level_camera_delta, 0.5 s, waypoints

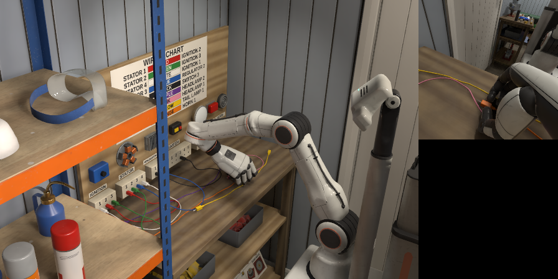R 140 1011 1684, 19 91 37, 89 0 -45, 3, tips 25 49 155, 26 84 156, 9 62 105, -14 57 94, -30 56 85. Base. Camera 1011, 0 45 89, 100 -1 0

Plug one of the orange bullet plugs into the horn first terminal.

R501499501500500500501t499499500i500500500m500500500r500500500l501500500 B500500500
